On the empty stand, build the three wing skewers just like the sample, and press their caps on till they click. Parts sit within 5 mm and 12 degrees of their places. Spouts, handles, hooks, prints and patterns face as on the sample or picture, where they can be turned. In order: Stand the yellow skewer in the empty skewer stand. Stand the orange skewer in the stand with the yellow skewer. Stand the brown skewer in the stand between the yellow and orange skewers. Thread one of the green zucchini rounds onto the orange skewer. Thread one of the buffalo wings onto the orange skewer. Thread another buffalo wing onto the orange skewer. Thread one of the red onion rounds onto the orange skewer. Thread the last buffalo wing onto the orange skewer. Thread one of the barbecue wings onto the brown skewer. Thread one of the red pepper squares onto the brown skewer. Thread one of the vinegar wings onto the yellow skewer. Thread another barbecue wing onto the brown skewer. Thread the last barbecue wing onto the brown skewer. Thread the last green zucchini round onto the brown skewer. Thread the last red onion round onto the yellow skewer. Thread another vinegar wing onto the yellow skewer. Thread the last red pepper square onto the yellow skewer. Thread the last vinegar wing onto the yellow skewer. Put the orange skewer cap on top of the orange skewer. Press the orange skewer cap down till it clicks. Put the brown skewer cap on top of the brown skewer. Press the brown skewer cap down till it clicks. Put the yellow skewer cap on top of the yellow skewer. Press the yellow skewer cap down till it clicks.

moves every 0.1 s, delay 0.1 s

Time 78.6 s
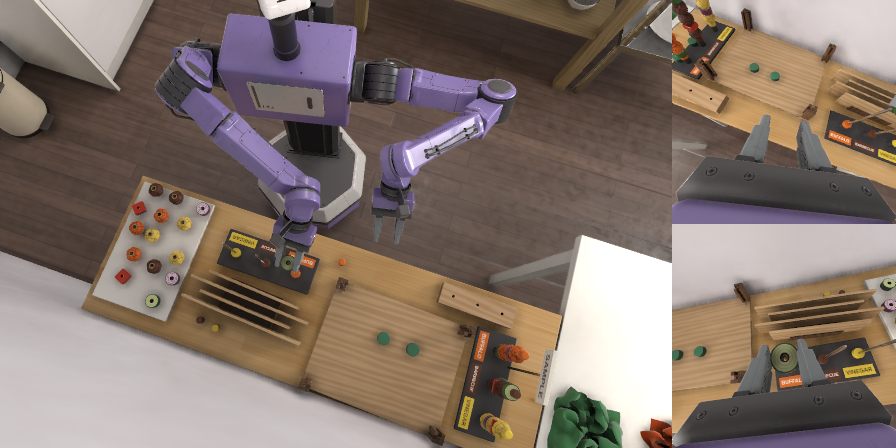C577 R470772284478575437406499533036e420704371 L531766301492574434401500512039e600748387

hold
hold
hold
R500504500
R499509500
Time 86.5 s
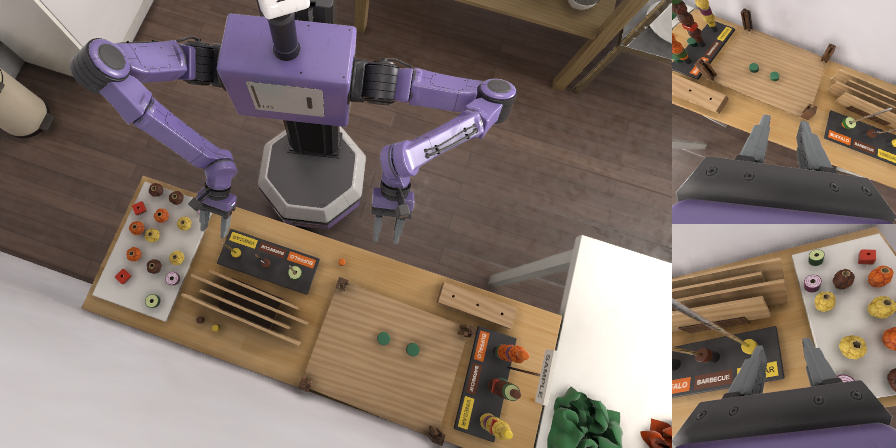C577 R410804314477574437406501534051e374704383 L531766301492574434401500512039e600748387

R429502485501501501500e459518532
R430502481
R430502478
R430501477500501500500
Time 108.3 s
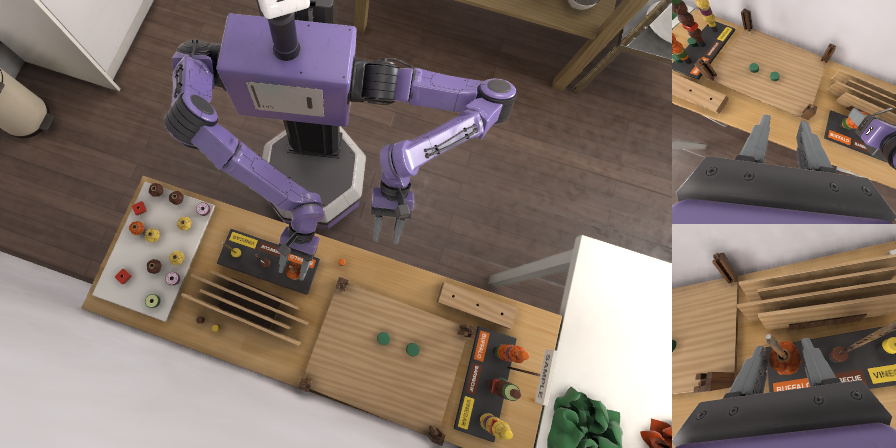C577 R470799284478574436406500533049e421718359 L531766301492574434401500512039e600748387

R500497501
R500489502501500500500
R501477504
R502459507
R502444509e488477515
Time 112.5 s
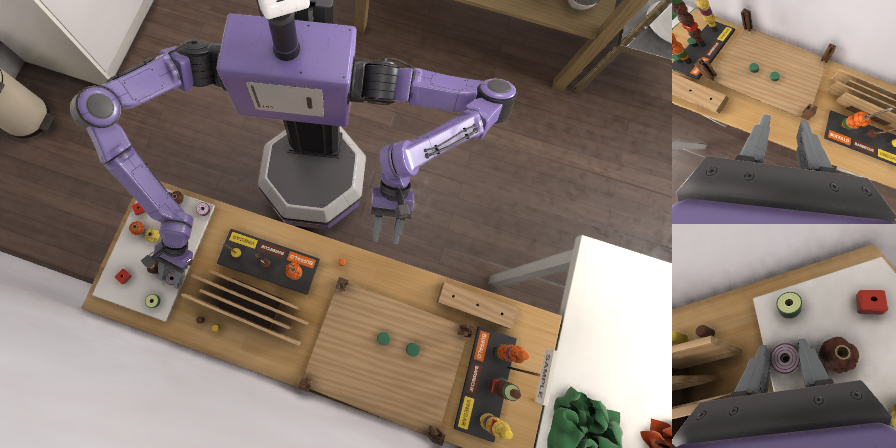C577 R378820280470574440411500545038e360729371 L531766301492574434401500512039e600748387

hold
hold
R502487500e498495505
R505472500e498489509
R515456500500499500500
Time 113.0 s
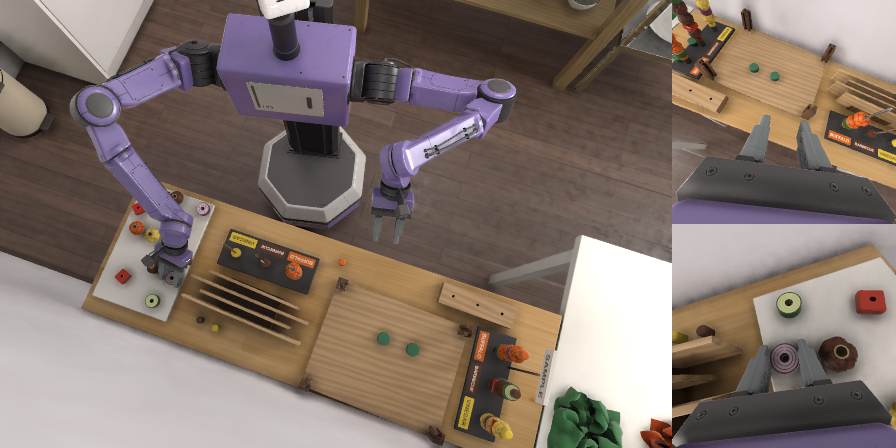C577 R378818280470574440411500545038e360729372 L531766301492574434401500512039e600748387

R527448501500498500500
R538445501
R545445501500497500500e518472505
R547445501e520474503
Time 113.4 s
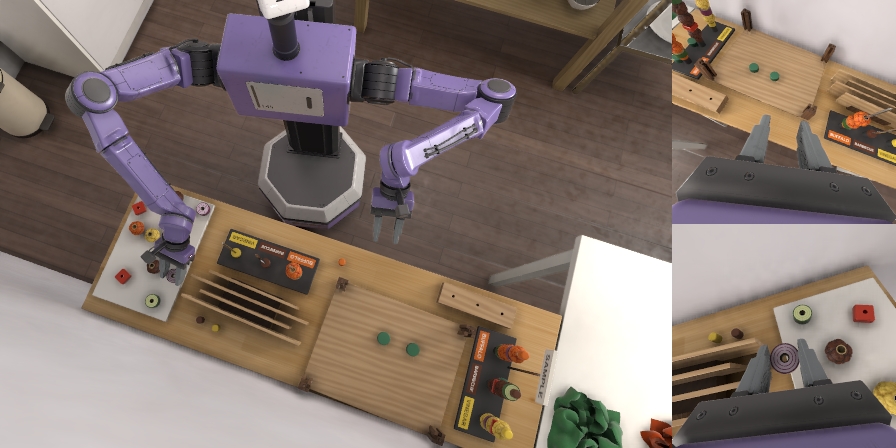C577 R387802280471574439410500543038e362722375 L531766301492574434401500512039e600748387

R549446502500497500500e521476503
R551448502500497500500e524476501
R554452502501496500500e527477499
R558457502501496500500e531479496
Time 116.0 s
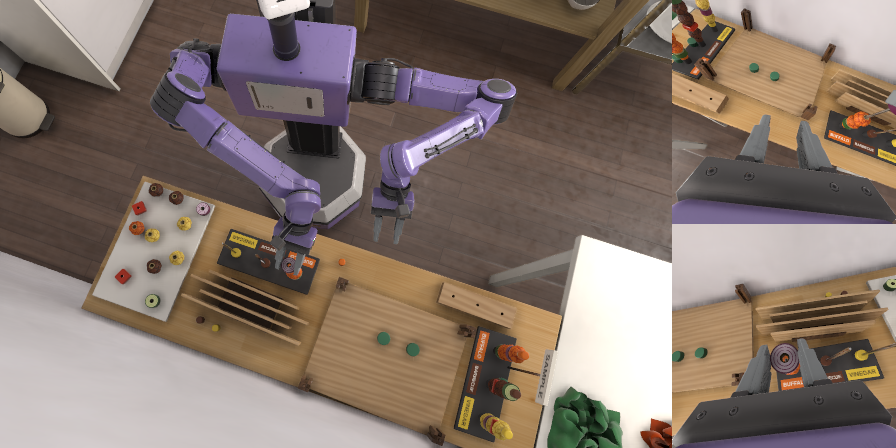C577 R470773284478574437405500533038e416709366 L531766301492574434401500512039e600748387

R500515500
R500511500
hold
hold
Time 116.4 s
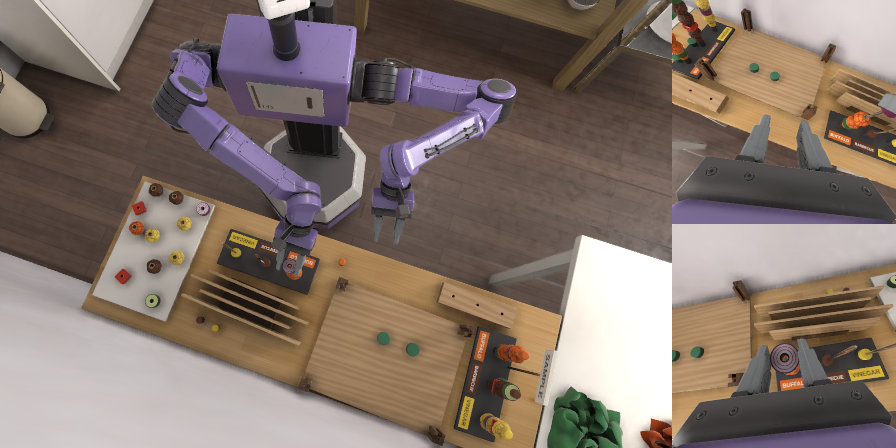C577 R470777284478574437406500533038e417710365 L531766301492574434401500512039e600748387

hold
hold
R499505501
R499507501
R499507500
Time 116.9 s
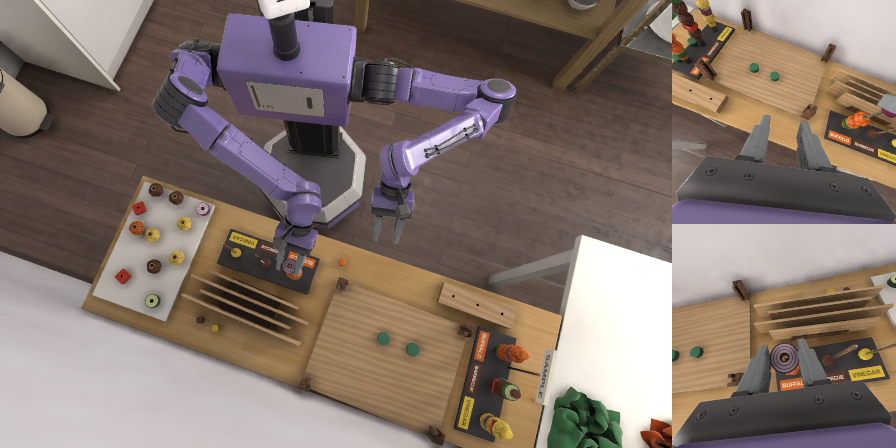C577 R470777284478574437405500533038e417710365 L531766301492574434401500512039e600748387

R500505500
hold
R500502500500500500497
R499501500500500500496
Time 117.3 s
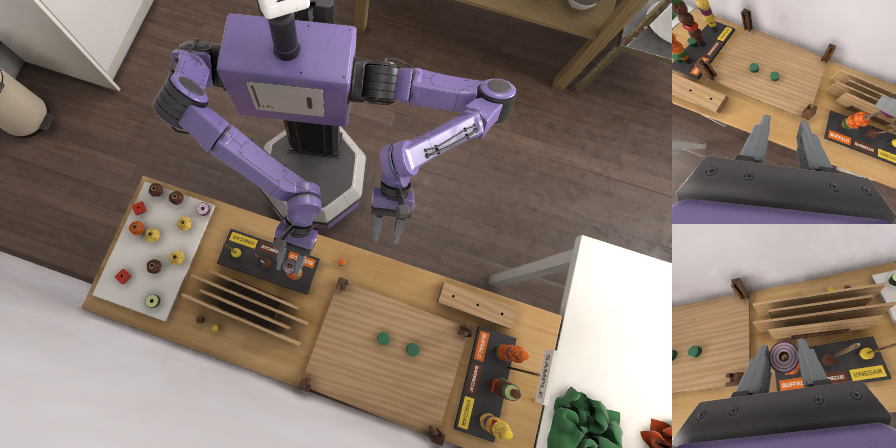C577 R470779284478574437405500533038e418710365 L531766301492574434401500512039e600748387

hold
R499501500500500500509
hold
hold
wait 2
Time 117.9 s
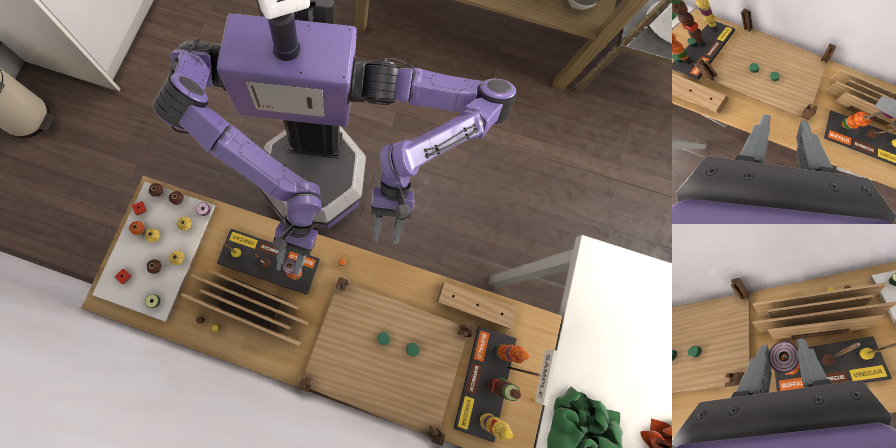C577 R470779284478574436405500533037e418710365 L531766301492574434401500512039e600748387

R500500499501500500510
R500500499501500500507
hold
hold
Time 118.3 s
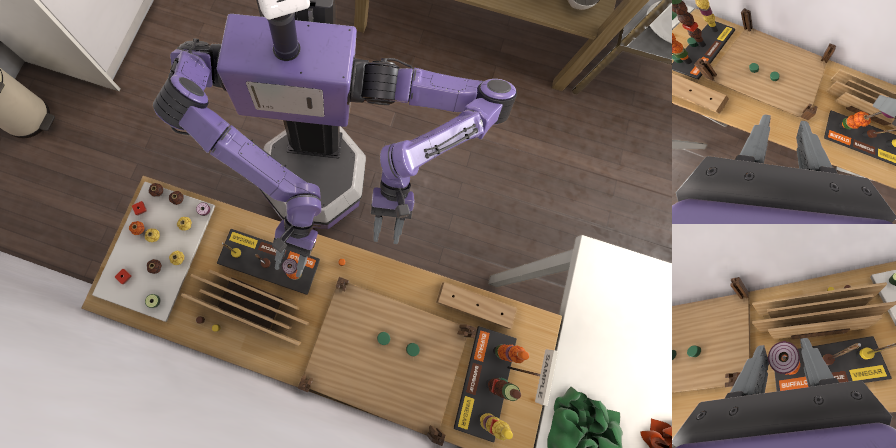C577 R470779284478575437405500533044e418710365 L531766301492574434401500512039e600748387

R500496501
R500489500
R499483500
R499480500e495496502
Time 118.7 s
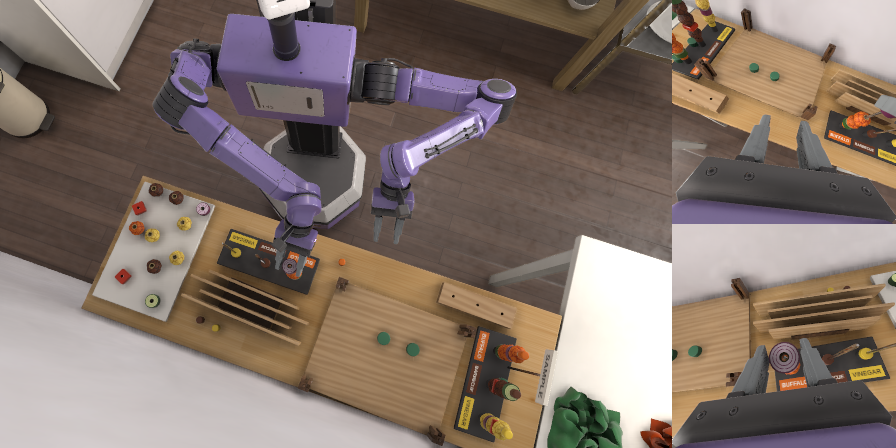C577 R470777284478575437405500533044e417710365 L531766301492574434401500512039e600748387

R500483500
hold
R500495499
hold
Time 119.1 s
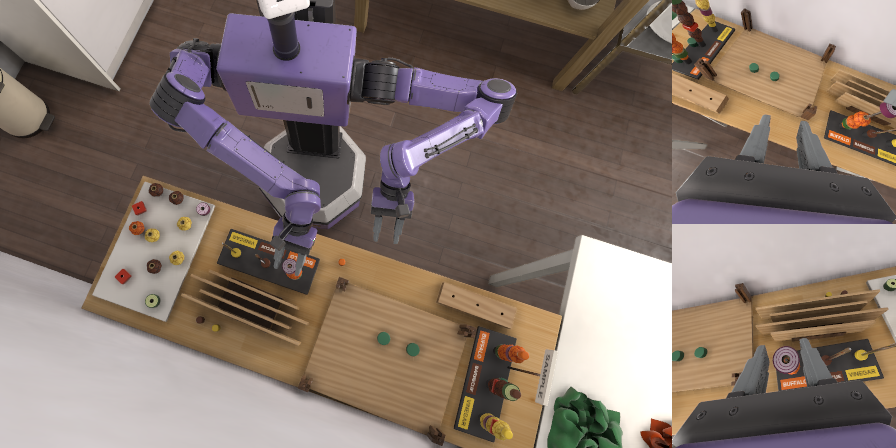C577 R470772284478575437405500533044e416709365 L531766301492574434401500512039e600748387

hold
hold
R500501501506500498496
R500502502512500495490
R500502502518500493500
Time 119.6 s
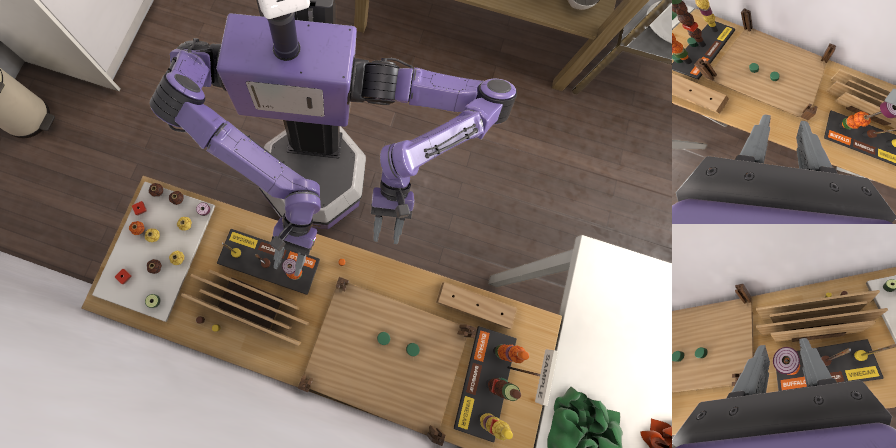C577 R470772283478575438405500533040e416709365 L531766301492574434401500512039e600748387

R500502502522500492495
R500502502523500492500
R501503503524500492495
R502503503523500492500
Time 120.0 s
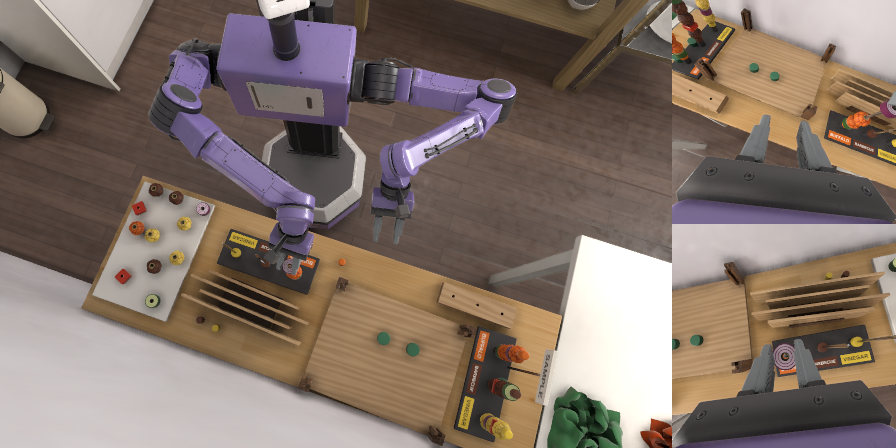C577 R470773284484588456406500533029e414714361 L531766301492574434401500512039e600748387

R502503503523500491495
R501503503523500491500
R501503503523500492497
R501505503520500493500
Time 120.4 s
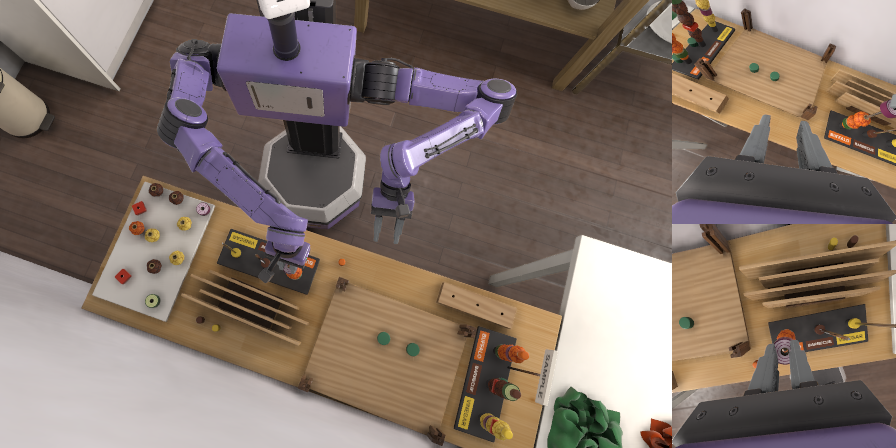C577 R470774285493598480406500533019e416721357 L531766301492574434401500512039e600748387

R501506503515500495500
R501505502509500496500
hold
hold
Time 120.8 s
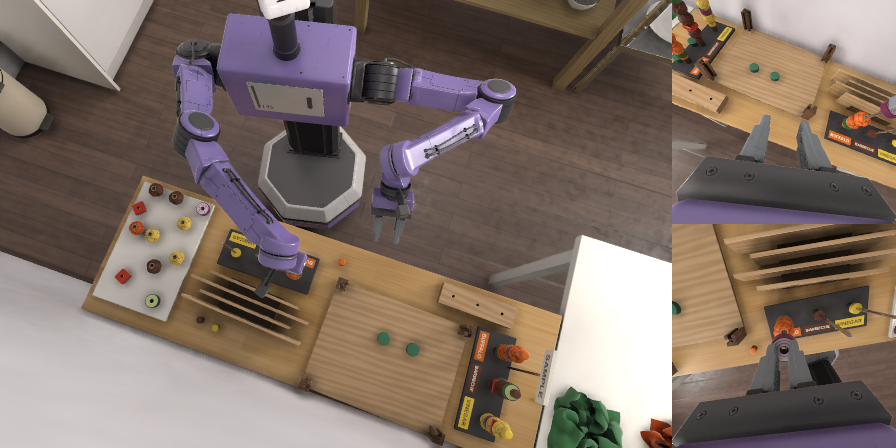C577 R471775286500600499406500533016e421728354 L531766301492574434401500512039e600748387

hold
hold
hold
R499501500
R499503500
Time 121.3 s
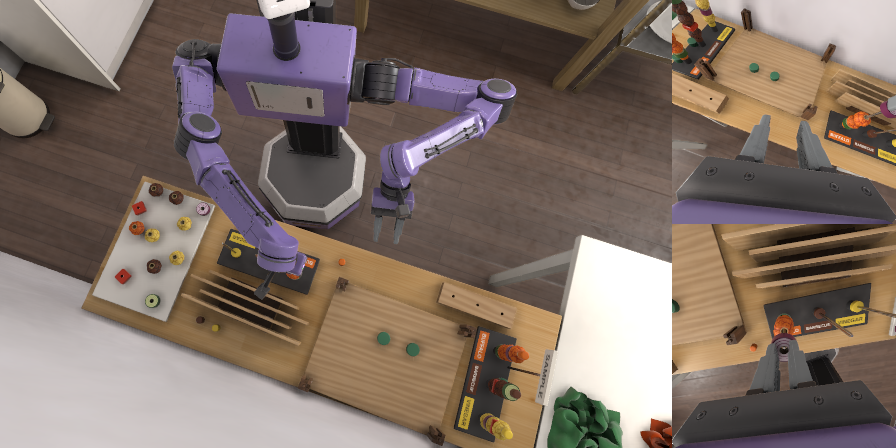C577 R471776286500600500406500533016e421729354 L531766301492574434401500512039e600748387

R499505500
R500506500
R500507500
R500508500
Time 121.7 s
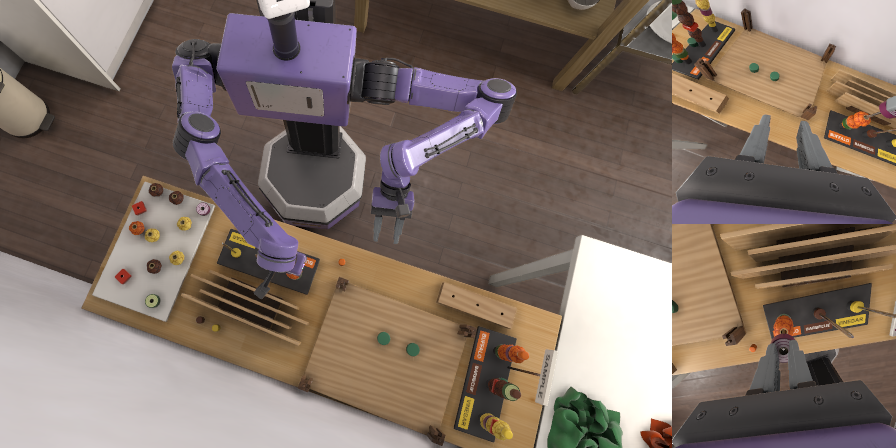C577 R471777286500600500406500533016e421729353 L531766301492574434401500512039e600748387

R500508500
R500508500
R500508500
R500508500
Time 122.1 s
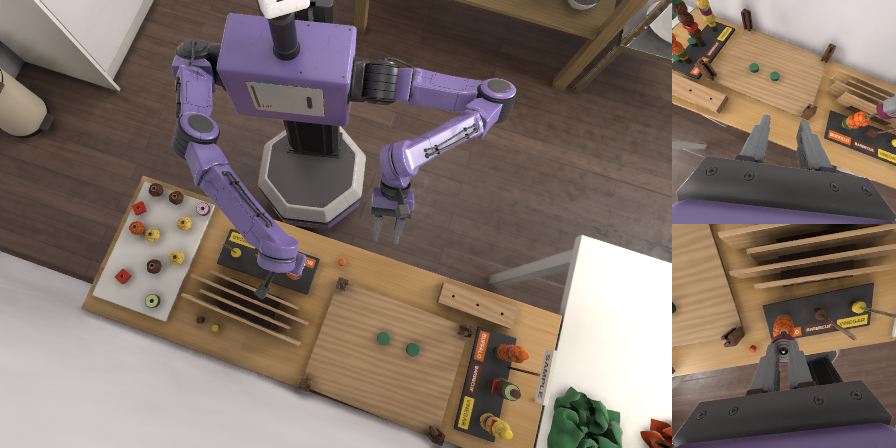C577 R471779286500600500406501533016e420729353 L531766301492574434401500512039e600748387

R500507500
hold
hold
hold
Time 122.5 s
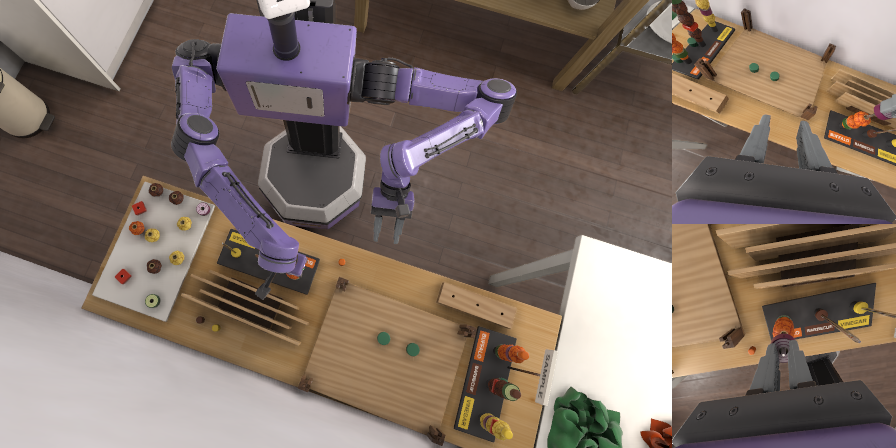C577 R471780286501600500406501533016e420730353 L531766301492574434401500512039e600748387

hold
R500510500
R500518500
R500526500
R500529500e495511494
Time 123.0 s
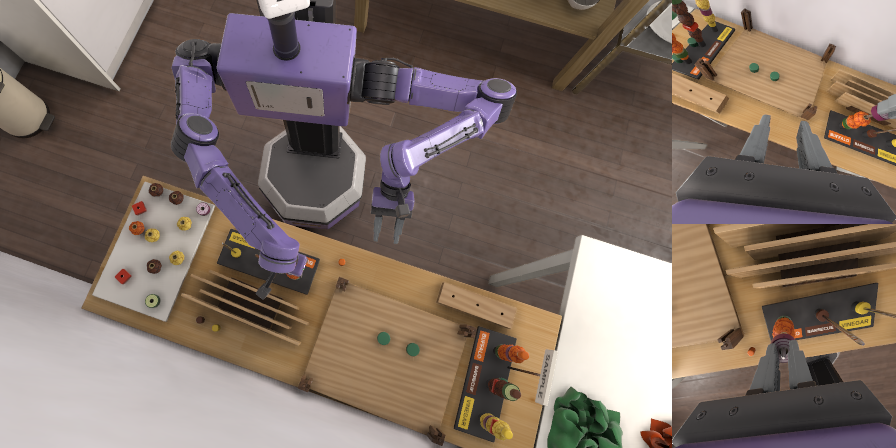C577 R471783286501600500406501533016e419730353 L531766301492574434401500512039e600748387

R500527500e494512494
R500522500e496510495
R500515500
hold
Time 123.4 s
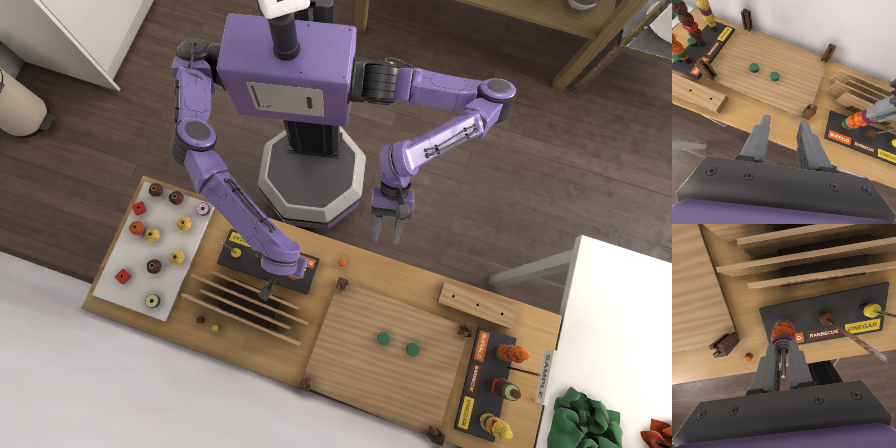C577 R471790286500600500406500533016e418733351 L531766301492574434401500512039e600748387

hold
hold
R500500500
R500498500500500501534
R500497500
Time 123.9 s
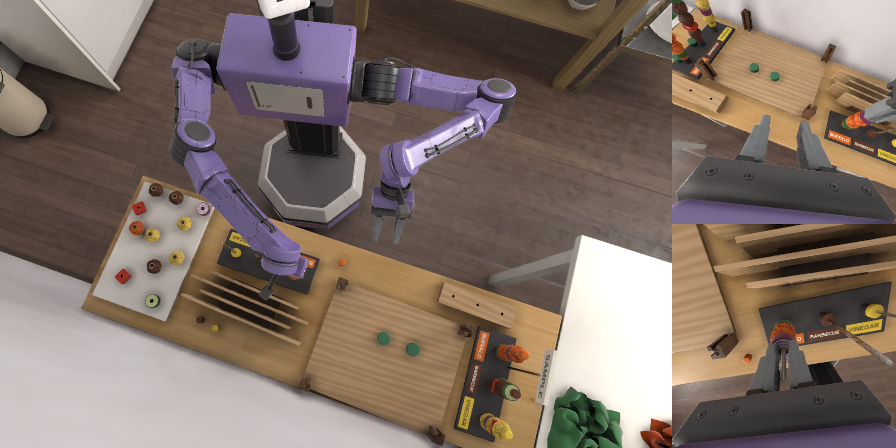C577 R471791286500600500406500533016e417734351 L531766301492574434401500512039e600748387

hold
R500498500500500500500
R500499502
R502494512
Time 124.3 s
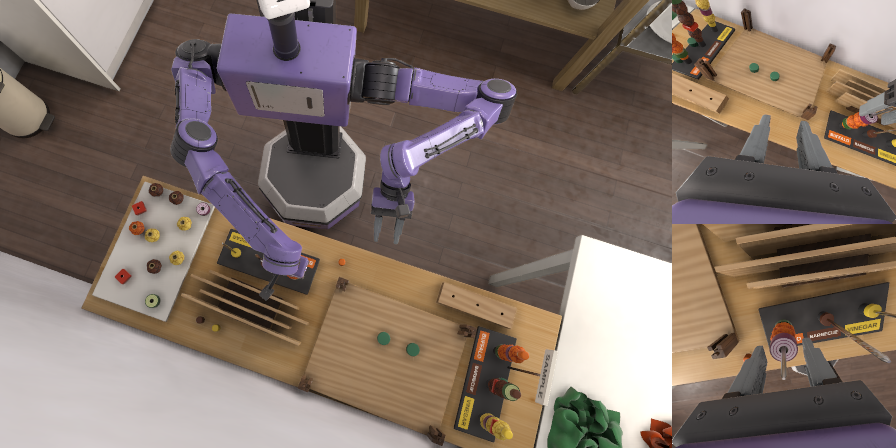C577 R471790286500600500406500533050e418733351 L531766301492574434401500512039e600748387

R502490524500501500500
R491488536497505502500
R474492543495510504500
R456500543492515506500
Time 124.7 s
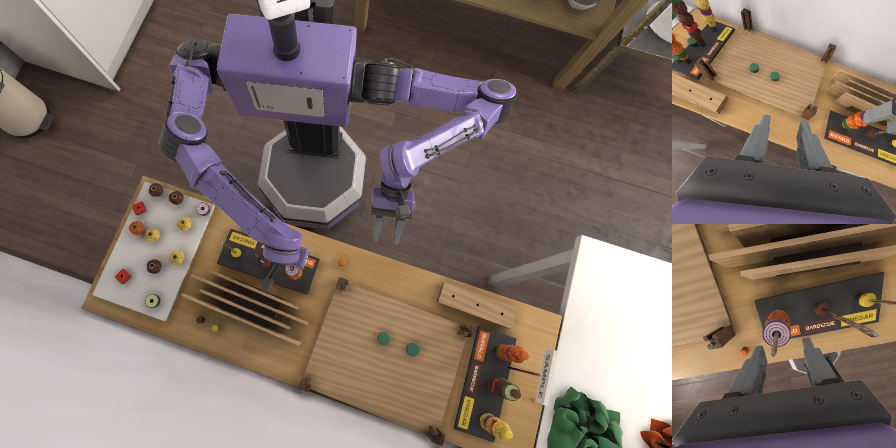C577 R470788293499600498406499535050e413728353 L531766301492574434401500512039e600748387

R443506540491518506500e445463527
R436510536491519507500e448469529
R434512533491520507500
R433512532491520507500
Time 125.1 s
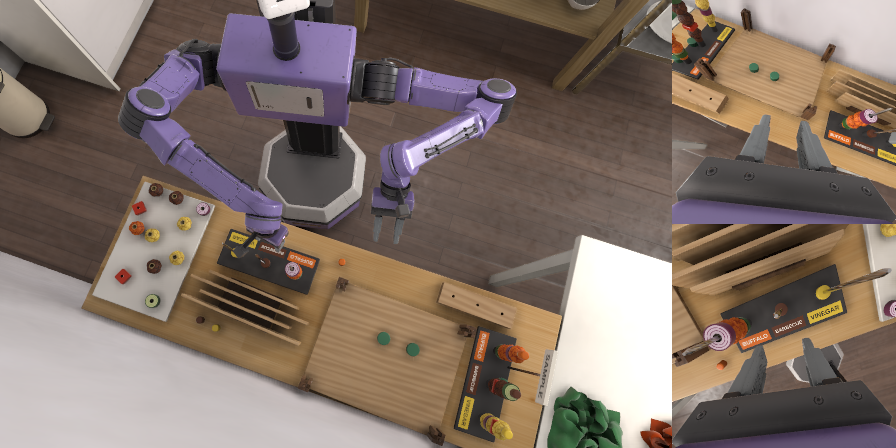C577 R453789305491599489415498552050e396715361 L531766301492574434401500512039e600748387

R432512530491520508500
R431512528490520508500e467481534
R429512524490520508500e470485533
R427512520491520509500e472489530
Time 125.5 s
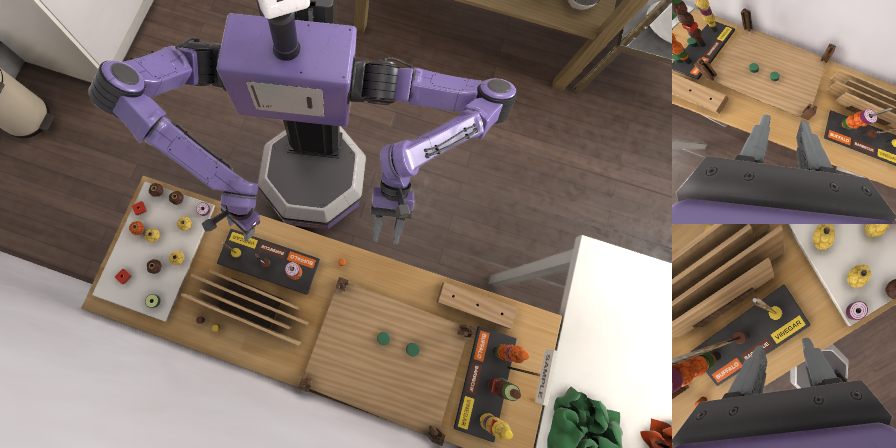C577 R432793314480596481428499569050e384708372 L531766301492574434401500512039e600748387

R426512517492520510500e477491527
R425511514494520511500e482494523
R425511510495520512500e485496519
R424510506496519512500
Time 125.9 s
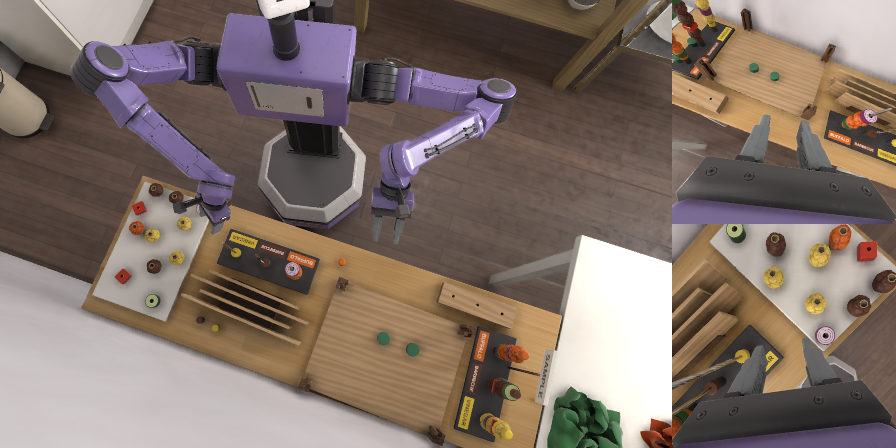C577 R409797320466592479445499583050e375705381 L531766301492574434401500512039e600748387

R423510503496519512500
R423510500496519512500e491502506
R423510498496519512500e492504502
R423510498496519512500e492506498
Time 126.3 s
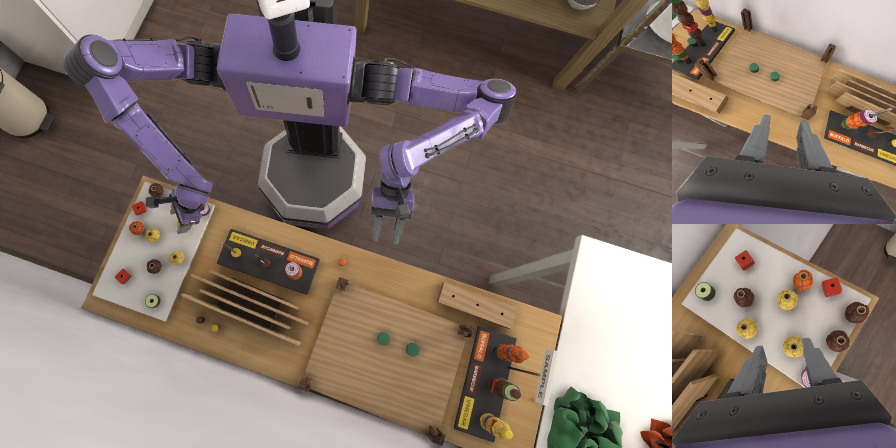C577 R385800320452586483463498593050e371704385 L531766301492574434401500512039e600748387

R424510498496519512500e493508495
R425511498496519512500e495509492
R428513499496518512500e496511489
R440517500497513509500e494513490
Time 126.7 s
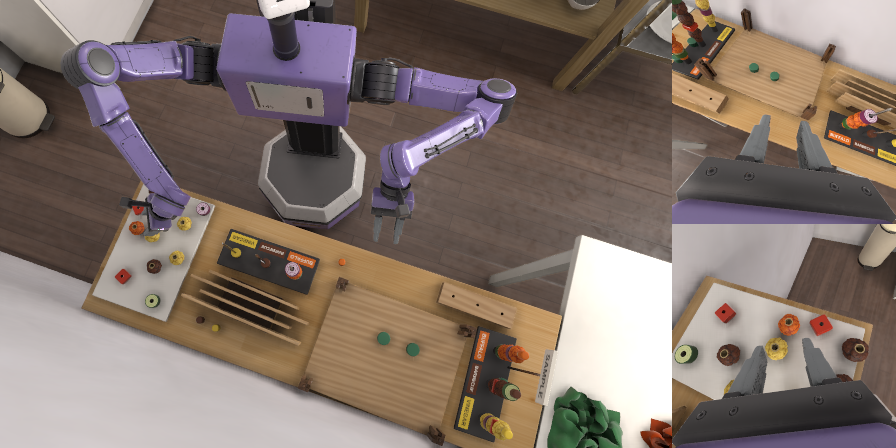C577 R361804320439579491483498599050e369707384 L531766301492574434401500512039e600748387

R455520502498507506500e491514492
R473516502
hold
R495504501
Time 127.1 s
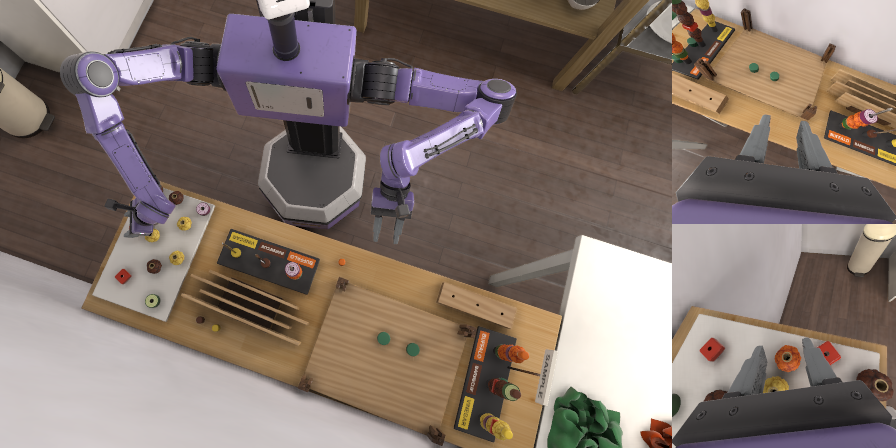C577 R347810320434575495492500600050e366711381 L531766301492574434401500512039e600748387

hold
R500500500
hold
hold
R500509500
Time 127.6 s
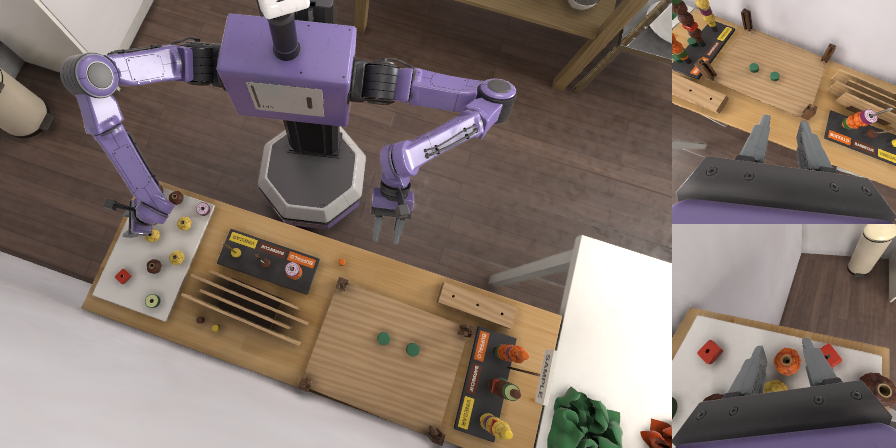C577 R347810320433574495492500600050e366711381 L531766301492574434401500512039e600748387

R501518500
R501526500
R500526500
R500519500
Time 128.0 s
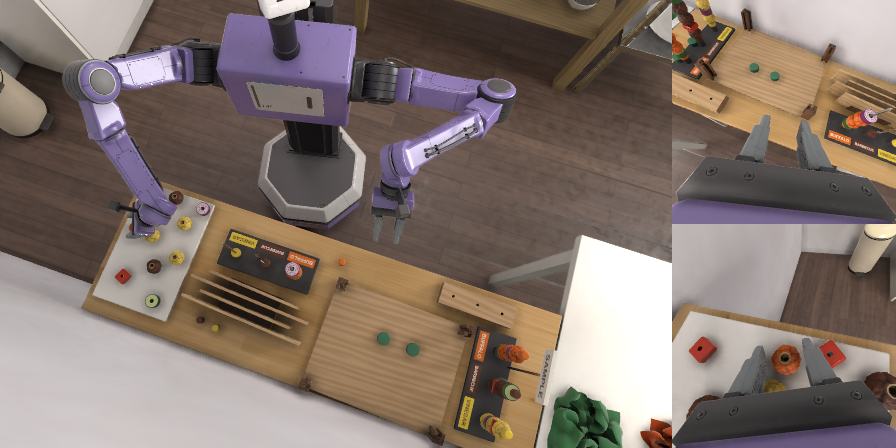C577 R347815320433574495492500600050e366713379 L531766301492574434401500512039e600748387

R500510500
hold
R500500500500500500497
R500500500500500500496
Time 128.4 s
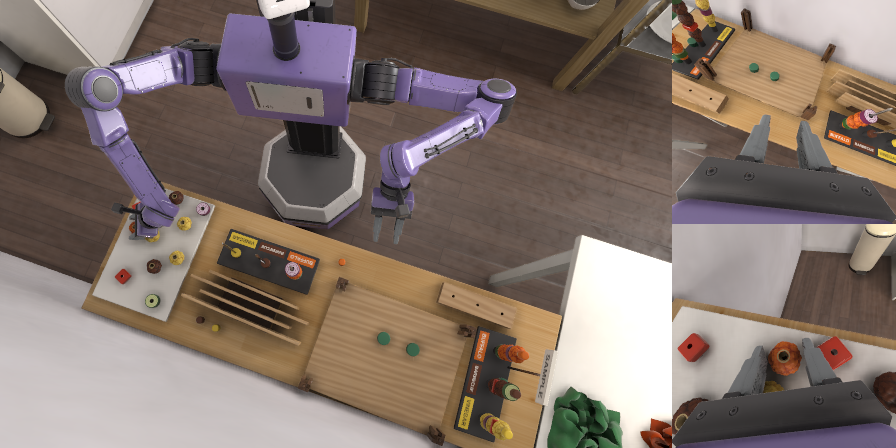C577 R347819320433574495492500600050e367715376 L531766301492574434401500512039e600748387

hold
R500500500500500500497
hold
R500500500500500500497
